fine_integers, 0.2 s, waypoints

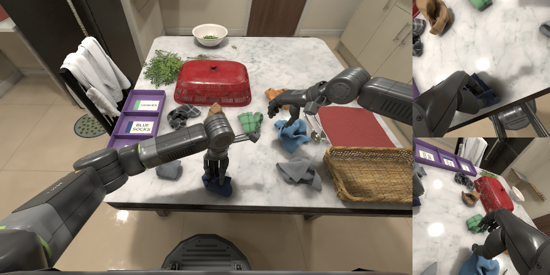R 503 -254 179, 0 1 -100, 77 64 1, 44, tips 15 18 124, 21 76 125, 4 77 125, -12 77 122, -27 79 109. L 335 -54 56, -62 -6 -78, -78 -7 62, 2, tips 13 -39 123, 19 -56 126, 3 -56 124, -13 -50 122, -28 -52 109. Base. Head 0 52. Camera 78 -2 643, 60 0 -80, 0 -100 0
50250,-25381,17896,-13318,-28449,-93,4366,1490,1776,12422,2091,7632,12531,386,7652,12530,-1238,7680,12166,-2747,7880,10932,33503,-5370,5637,19044,-17363,-6029,190,1340,-3911,12348,1867,-5604,12620,347,-5598,12447,-1281,-4978,12197,-2791,-5156,10939,0,0,0,8,9063

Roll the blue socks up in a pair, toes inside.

50187,-25394,17910,-13329,-28442,-29,4363,1501,1753,12423,2081,7463,12527,391,7570,12523,-1232,7615,12168,-2735,7815,10928,34674,-4759,5188,19356,-16166,-6006,0,1928,-6939,10826,2007,-3602,11786,418,-4899,12157,-1273,-5007,12183,-2784,-5150,10940,31,-64,2,-15,9043
